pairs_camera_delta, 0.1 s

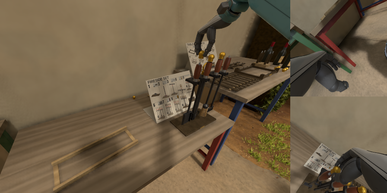R 245 -188 510, 0 85 53, -34 -50 80, 20, tips 15 29 124, 21 64 125, 4 64 125. L -389 748 145, 0 86 51, 27 49 -83, 49, tips 15 -15 124, 21 -79 126, 4 -79 125. Base. Head -15 31. Camera 1200, 0 -86 -51

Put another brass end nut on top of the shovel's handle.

R: position x=-1 y=-1 z=+1 grip=-15 thumb thumb_x=+1 thumb_y=+12 thumb_z=-3 index index_x=-1 index_y=-8 index_z=-2 middle middle_x=+0 middle_y=-4 middle_z=-1 | L: position x=+0 y=+0 z=+0 thumb thumb_x=+0 thumb_y=+1 thumb_z=+0 index index_x=+0 index_y=+0 index_z=+0 middle middle_x=+0 middle_y=+0 middle_z=+0 | base forward=+0 left=+0 turn_left=+0.0 | head pan=+0.1 tilt=+0.0
